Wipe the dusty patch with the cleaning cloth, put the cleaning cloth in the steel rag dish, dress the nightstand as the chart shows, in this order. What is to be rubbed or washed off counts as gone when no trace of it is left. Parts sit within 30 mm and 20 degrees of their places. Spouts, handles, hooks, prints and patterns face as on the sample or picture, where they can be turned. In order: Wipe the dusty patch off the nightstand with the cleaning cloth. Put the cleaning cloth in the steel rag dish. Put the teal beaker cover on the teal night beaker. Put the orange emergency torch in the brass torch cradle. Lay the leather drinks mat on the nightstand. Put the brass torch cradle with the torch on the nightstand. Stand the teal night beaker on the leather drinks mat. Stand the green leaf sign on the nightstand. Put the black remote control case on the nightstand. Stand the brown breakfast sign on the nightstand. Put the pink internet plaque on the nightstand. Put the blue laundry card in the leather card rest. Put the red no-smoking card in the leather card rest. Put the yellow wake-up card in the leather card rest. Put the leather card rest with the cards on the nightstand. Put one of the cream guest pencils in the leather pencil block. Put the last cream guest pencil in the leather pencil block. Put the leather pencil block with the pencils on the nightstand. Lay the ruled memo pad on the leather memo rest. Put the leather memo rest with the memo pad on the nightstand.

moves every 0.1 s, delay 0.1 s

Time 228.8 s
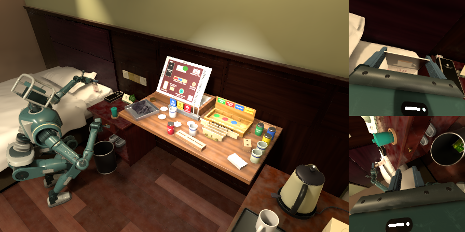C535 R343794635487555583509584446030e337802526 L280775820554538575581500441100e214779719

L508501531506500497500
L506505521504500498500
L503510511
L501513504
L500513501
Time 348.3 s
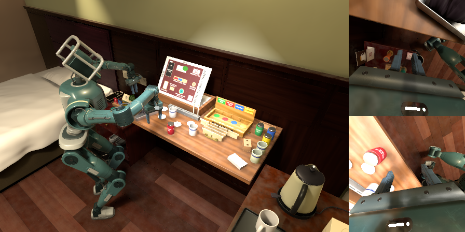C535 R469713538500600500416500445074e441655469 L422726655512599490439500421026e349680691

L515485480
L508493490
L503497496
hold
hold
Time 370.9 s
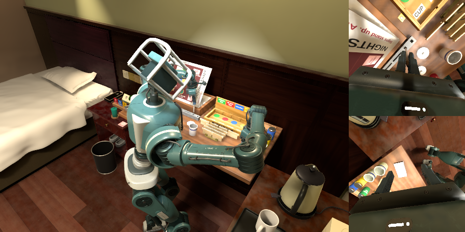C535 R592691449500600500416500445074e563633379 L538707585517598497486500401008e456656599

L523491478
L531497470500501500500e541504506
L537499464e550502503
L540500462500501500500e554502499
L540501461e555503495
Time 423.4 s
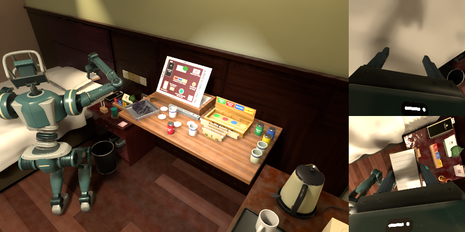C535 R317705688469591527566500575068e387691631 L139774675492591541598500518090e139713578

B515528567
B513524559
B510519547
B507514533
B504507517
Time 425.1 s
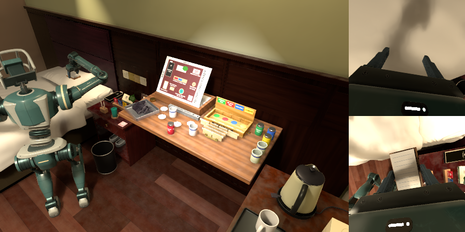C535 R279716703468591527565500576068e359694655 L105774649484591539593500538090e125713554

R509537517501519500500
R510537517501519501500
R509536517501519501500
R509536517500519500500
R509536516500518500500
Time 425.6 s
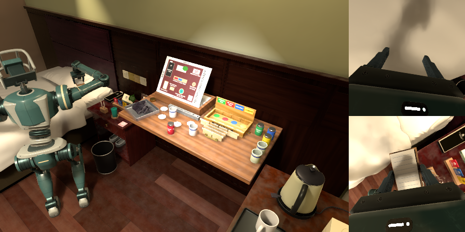C535 R284734711478591536586500552068e360700655 L105774649484591539593500538090e125713554

R510536516500518500500e496505503
R510536516500519500500
R510536517501519500500
R509536516501519500500
R510537516500519500500
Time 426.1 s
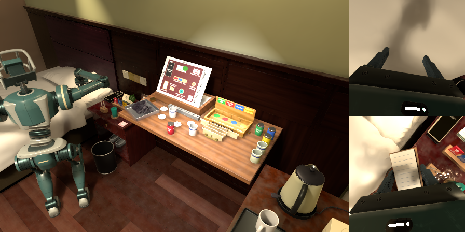C535 R290756721493591541599500516068e357705657 L105774649484591539593500538090e125713554

R509536515500519500500
R510537515500519500500
R510536515501519500500
R510536516501519500500
R510536515500518500500
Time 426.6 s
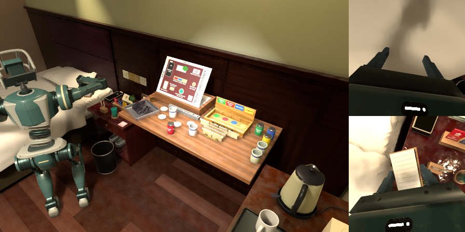C535 R294774728506591542599500484068e350712662 L105774649484591539593500538090e125713554

R510536515500518500500
R509536515501519500500e478513510
R509536514501519500500
R508533513500517500500
R508529512500515500500
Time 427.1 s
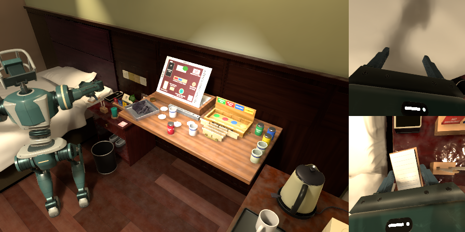C535 R299794736520591537588500452068e338720667 L105774649484591539593500538090e125713554

R505520509500511500500
R503512505500507500500
R501504502
hold
hold
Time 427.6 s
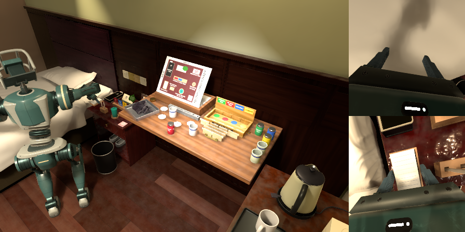C535 R301802739525591533580500440068e333724668 L105774649484591539593500538090e125713554

R502503500
R503509500501500499500
R503517500
R502522500
R502522501
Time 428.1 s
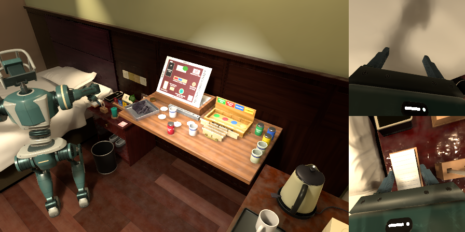C535 R303810740526590534580500439068e331727668 L105775649484591539593500538090e125713554

R501519500
R499513500
R499509500
R500504500
hold
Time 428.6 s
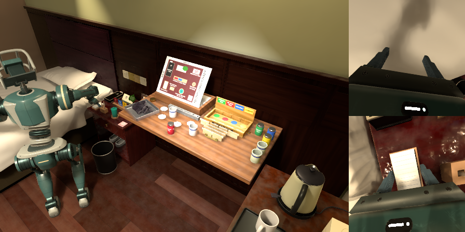C535 R303815740526590534580500440068e328730667 L105774649484591539593500538090e125713554

hold
R500503500500500501518
hold
hold
hold
hold
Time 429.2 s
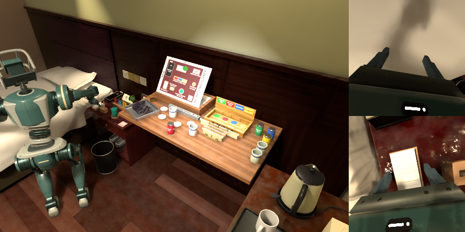C535 R303815740525591534580500440086e328730667 L105774649484591539593500538090e125713554

hold
R500498499
R500493498
R498483498
R496473496
R495466492
R495463487
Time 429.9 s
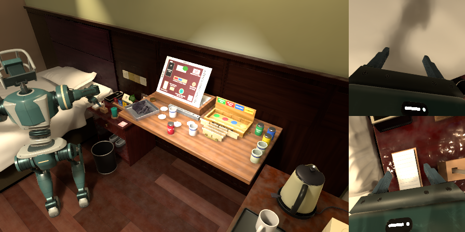C535 R301805738525591534580501440086e334725667 L105774649484591539593500538090e125713554

R494462480
R493462473500501500500
R493464470e518481496
R494467472
R495474478
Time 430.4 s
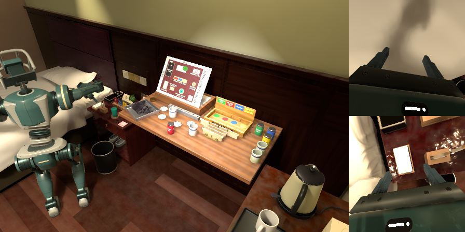C535 R298787726526590534579501439086e344716665 L105774649484591539593500538090e125713554

R497484485
R498492492
R499497496
hold
hold
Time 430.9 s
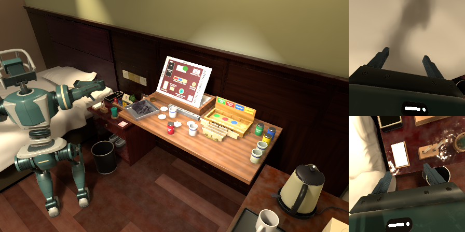C535 R297781720526590534579500439086e346714664 L105774649484591539593500538090e125713554

hold
hold
hold
hold
hold
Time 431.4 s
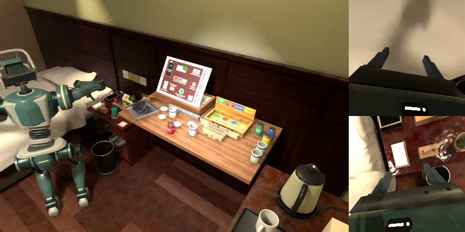C535 R297781720526591534579500439086e346714664 L105774649484591539593500538090e125713554

hold
hold
hold
hold
hold
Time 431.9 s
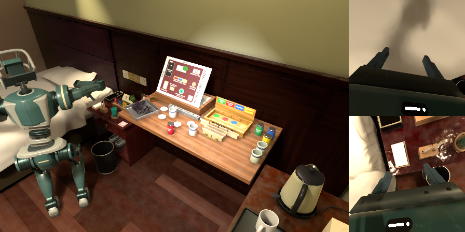C535 R297781720526591534579500439086e346714664 L105774649484591539593500538090e125713554

done
